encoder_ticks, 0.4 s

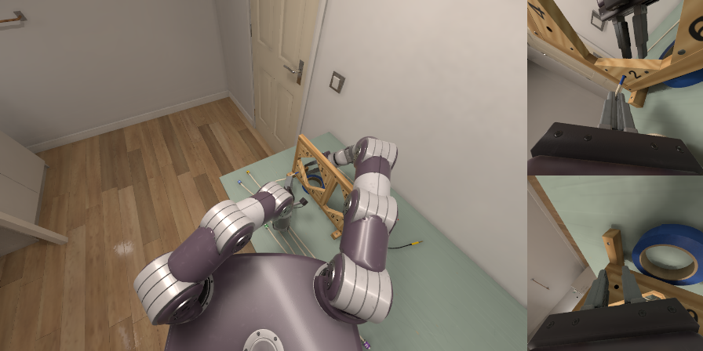R joints 21 75 -4 70 -123 -55 -9, 596 -227 82, 25 64 -73, -71 -39 -58, 26. L joints -46 76 28 71 33 -85 109, 530 -126 80, 97 -23 -1, -9 -36 -93, 4. Torso joints 756. Base. Head 0 54. Camera 17 -3 822, 59 0 -81, 0 -100 0
2282,2904,2006,2842,645,1423,1944,26,1523,2907,2362,2857,2422,1083,3284,4,756,0,0,2048,2047,2663

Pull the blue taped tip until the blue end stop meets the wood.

2269,2897,2014,2856,661,1438,1933,26,1514,2930,2335,2818,2433,1120,3259,0,756,0,0,2048,2048,2662
